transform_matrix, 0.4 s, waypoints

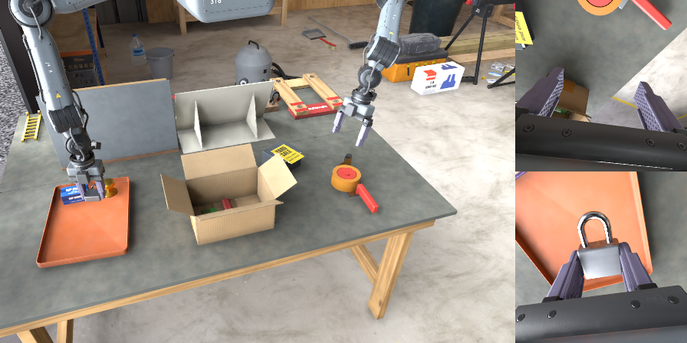R 212 -566 142, 0 -1 -100, 35 94 0, 47. L 414 260 268, 6 -25 -97, 97 23 0, 94. Base. Camera 1311 -503 999, -71 34 -62, 42 91 1
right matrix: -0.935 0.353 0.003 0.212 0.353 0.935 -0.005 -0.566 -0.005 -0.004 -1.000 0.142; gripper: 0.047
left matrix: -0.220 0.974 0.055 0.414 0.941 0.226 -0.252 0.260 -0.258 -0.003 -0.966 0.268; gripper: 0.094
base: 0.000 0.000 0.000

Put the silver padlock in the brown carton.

right matrix: -0.964 0.268 0.002 0.278 0.268 0.964 0.000 -0.438 -0.002 0.000 -1.000 0.217; gripper: 0.026
left matrix: -0.220 0.974 0.056 0.414 0.941 0.226 -0.252 0.260 -0.258 -0.003 -0.966 0.268
